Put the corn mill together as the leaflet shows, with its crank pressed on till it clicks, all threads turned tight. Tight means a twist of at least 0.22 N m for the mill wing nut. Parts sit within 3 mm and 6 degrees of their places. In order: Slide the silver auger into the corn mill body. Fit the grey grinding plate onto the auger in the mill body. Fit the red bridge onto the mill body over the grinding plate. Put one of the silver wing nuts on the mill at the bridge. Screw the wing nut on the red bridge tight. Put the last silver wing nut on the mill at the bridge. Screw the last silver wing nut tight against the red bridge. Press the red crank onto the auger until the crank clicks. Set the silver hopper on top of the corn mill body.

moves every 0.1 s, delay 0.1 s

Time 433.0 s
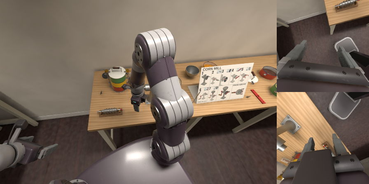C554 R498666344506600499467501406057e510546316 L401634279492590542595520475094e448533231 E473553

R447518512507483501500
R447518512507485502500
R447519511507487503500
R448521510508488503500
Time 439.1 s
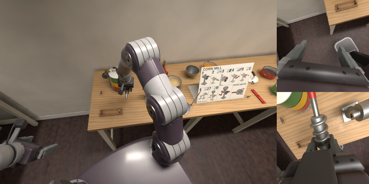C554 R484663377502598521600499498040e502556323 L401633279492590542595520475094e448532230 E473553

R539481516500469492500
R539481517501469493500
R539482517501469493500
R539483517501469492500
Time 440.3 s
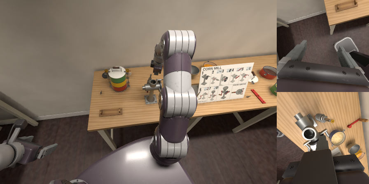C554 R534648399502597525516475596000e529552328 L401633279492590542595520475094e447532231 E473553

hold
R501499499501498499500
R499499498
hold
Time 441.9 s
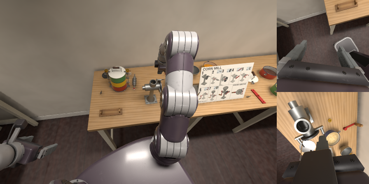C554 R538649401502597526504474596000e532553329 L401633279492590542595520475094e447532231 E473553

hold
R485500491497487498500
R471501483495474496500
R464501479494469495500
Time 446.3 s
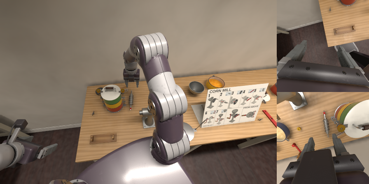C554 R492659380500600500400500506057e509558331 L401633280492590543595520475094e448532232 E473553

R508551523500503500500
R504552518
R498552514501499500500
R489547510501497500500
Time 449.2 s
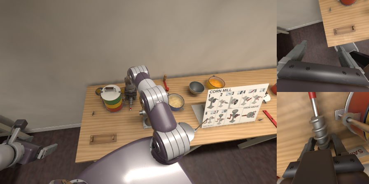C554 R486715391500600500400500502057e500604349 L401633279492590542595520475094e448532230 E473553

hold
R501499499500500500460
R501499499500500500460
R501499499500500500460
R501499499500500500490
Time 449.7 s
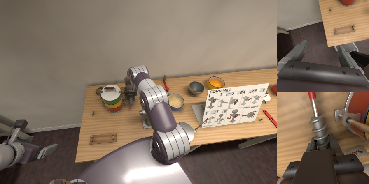C554 R486715391500600500400500502041e501604349 L401633279492590542595520475094e448532231 E473553

R501494499500500500490
R501484499500500500490
R500473500
R499465499
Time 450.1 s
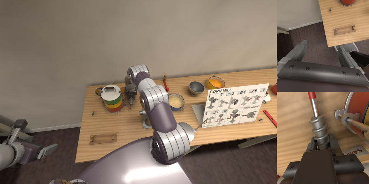C554 R486712390500600500400500502040e501601348 L401633279492590542595520475094e448532230 E473553

R499462499
R500461499
R500471499
R500485500
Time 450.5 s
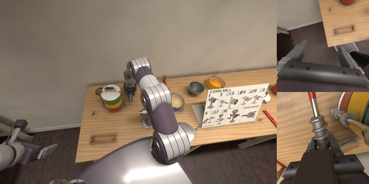C554 R486698391500600501400500502040e501589346 L401633279492590542595520475094e448532230 E473553

R500495499
hold
hold
R517482490498512499500
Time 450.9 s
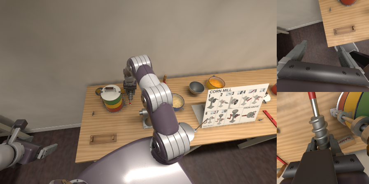C554 R486695390500600500400500502040e502587345 L401633279492590542595520475094e448532230 E473553

R533467481495525497500
R540460477494530497500
R540461477495530497500
R539462478496531496500
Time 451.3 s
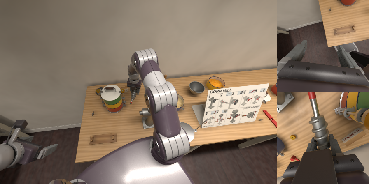C554 R497685385502600496405503531040e508576342 L401633279492590542595520475094e448532230 E473553

R539462478497532496500
R539462478498532497500
R539462478499532497500
R538462479499533497500
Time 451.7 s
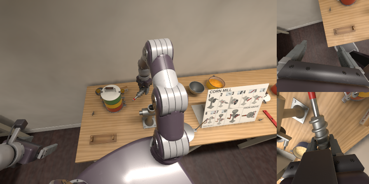C554 R515668375502600491433508574040e521558331 L401633279492590542595520475094e448532230 E473553

R537464479500532497500
R534466481501530497500
R530470483501527497500
R522478488501520498500
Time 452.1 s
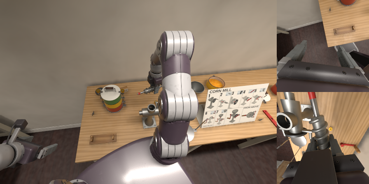C554 R528655368502600492468509594040e527550323 L401633279492590542595520475094e447532231 E473553

R513485492501512499500
R505492496500506500500
hold
hold
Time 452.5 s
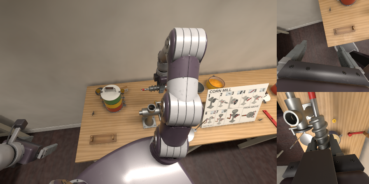C554 R535649364502600492488508599040e530546318 L401633279492590542595520475094e447532231 E473553

hold
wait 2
R500497498
hold
hold
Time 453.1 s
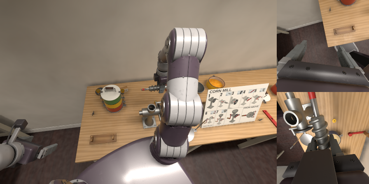C554 R535649364502600492488508599040e530546318 L401633279492590542595520475094e447532231 E473553

hold
R521505494
R542513490501500501500
R553517488
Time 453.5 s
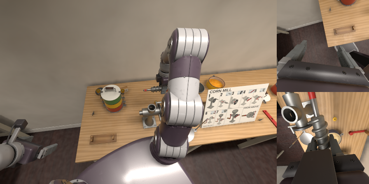C554 R541651363502600492488508599040e532546318 L401633279492590542595520475094e448532231 E473553

R553517488
R549518487501500500500
R542519485
R531522480
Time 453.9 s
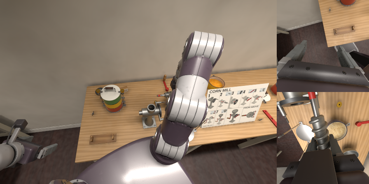C554 R564661357500600494488506599040e545551320 L401633279492590542595520475094e447532231 E473553

R521525476
R511528472
R503528470
R494520476
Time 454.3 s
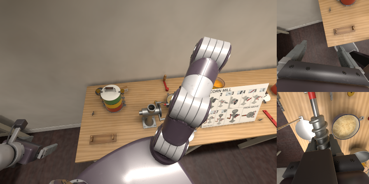C554 R570672348501600494488506599040e551555321 L401633279492590542595520475094e447532231 E473553

R486511484
R477503490
R471498493
R470497495
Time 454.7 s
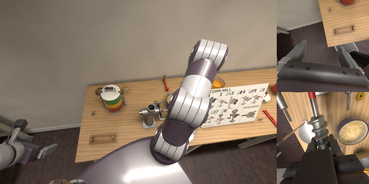C554 R561678342501600494488506599040e548556322 L401633279492590542595520475094e447532231 E473553

R472497495
R479497496
R487498497
R491498498
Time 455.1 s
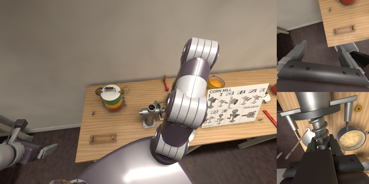C554 R553678341501600494488506599040e543555322 L401633279492590542595520475094e447532231 E473553

R493498498
R494497498
R494498497
R494498498
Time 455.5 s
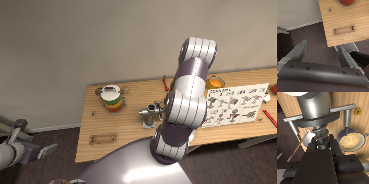C554 R550677341501600494488506599040e542555322 L401633279492590542595520475094e447532231 E473553

R495498498
R497498498
hold
hold
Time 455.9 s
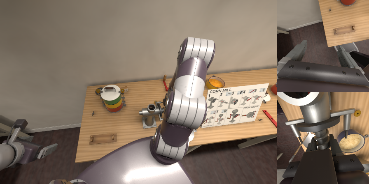C554 R549677341501600494489506599040e541555322 L401633279492590542595520475094e447532231 E473553

R493498497
R487497497500500500500
R483497496
R483498497
R484498497
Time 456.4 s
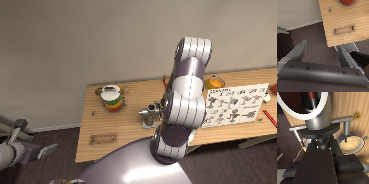C554 R544677340501600494489506599040e538554322 L401633279492590542595520475094e447532231 E473553

R485497497
R491497498
R497498498
hold
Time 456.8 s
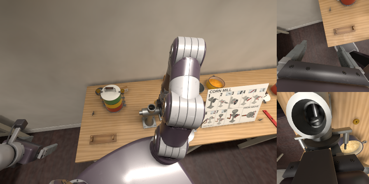C554 R539677340501600494489506599040e534554322 L401633279492590542595520475094e447532231 E473553

hold
R500499499500500500513
hold
hold
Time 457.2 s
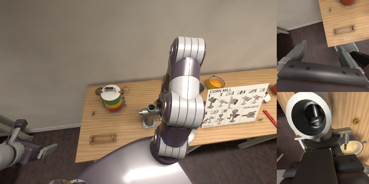C554 R539678340501600494489506599053e534554322 L401633279492590542595520475094e447532231 E473553

hold
R501500499
R509499501
R517499502
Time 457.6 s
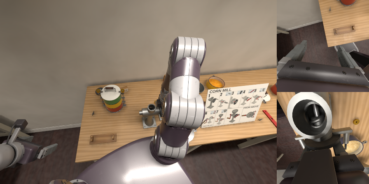C554 R539677340501600494489506599053e535554322 L401633279492590542595520475094e447532231 E473553

R522499502
R523499503
R523499503500500500500
R520499502
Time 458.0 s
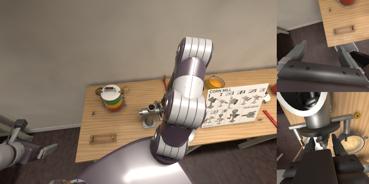C554 R548677341500600494489506599053e540555322 L401633279492590542595520475094e447532231 E473553

R513499501
hold
hold
R499499500500500500460
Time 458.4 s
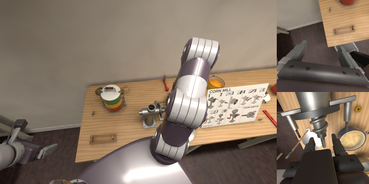C554 R553677342500600494489506599053e544555322 L401633279492590542595520475094e447532231 E473553

R499499500500500500460
R500499499501500500461
hold
R499499499
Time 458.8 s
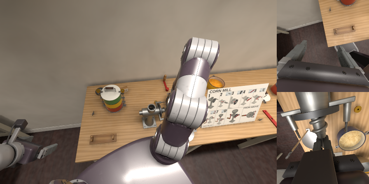C554 R553677342500600494489506599011e544555322 L401633279492590542595520475094e447532231 E473553

R496499498
R493499498
R491499498
R491499498
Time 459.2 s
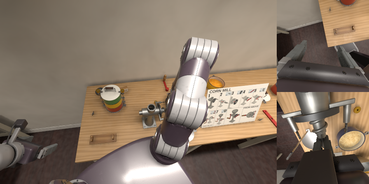C554 R552677342500600495489505599011e543555322 L401633279492590542595520475094e447532231 E473553

R494499498
hold
hold
hold
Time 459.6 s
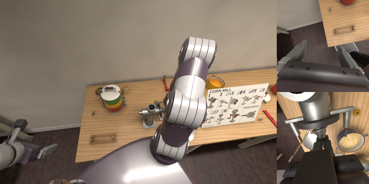C554 R550677341500600495489505599011e542555322 L401633279492590542595520475094e447532231 E473553

R491499498
R483499497
R479498496
R480499496
R485499497
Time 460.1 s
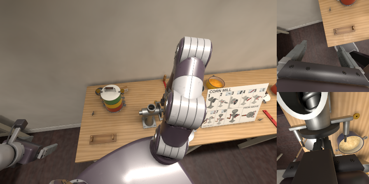C554 R544677341501600495489505599012e538554322 L401633279492590542595520475094e447532231 E473553

R491498497
R494498498
R495499498
R496499498499500501500
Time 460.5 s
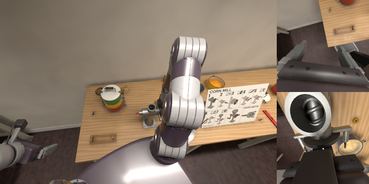C554 R540677340501600495489505599012e535554322 L401633279492590542595520475094e447532231 E473553

hold
hold
hold
R496498498500500501518
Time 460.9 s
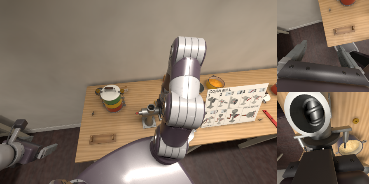C554 R539677340501600494488506599011e534554322 L401633279492590542595520475094e447532231 E473553

hold
hold
hold
R502497500
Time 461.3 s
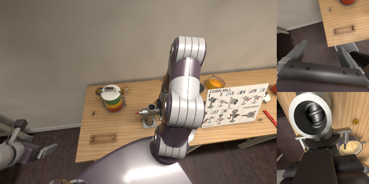C554 R539677340500600494488506599029e535554322 L401633279492590542595520475094e448532231 E473553

R506481502
R509466505500499499500
R508464513500497498500
R505473524500495496500
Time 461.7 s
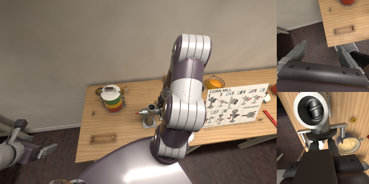C554 R541670341501600495488506599029e535549316 L401633279492590542595520475094e447532231 E473553

R501486540501492493500
R499497552502490491504
R498501557503490490500
R498501558504491490523
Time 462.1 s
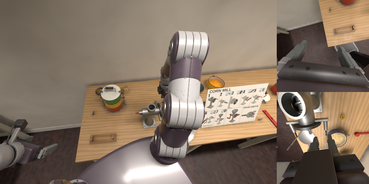C554 R542662360512599497476506597034e530551323 L401633279492590542595520475094e448532231 E473553

R497501557505492489500
R497500557507494488500
R498500556508495488500
R498500555509495488500
